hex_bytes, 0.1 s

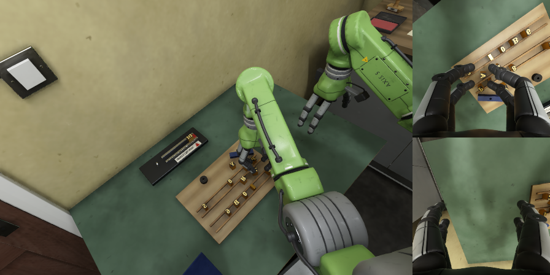R 264 574 488, 0 100 0, -82 0 -58, 126, tips 18 -74 147, 18 74 147, -18 74 147, -18 -74 147. L 56 612 355, 2 98 -22, -99 -1 -13, 23, tips 18 20 146, 18 -19 146, -18 -20 146, -18 20 146. Base. Camera 703, -12 79 60, 99 16 0

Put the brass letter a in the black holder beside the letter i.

80380F7FC8087FE80000080080080080080080080080080080080080080980B8028067FB801D0D8008008008008008008008008008008008007FF806802
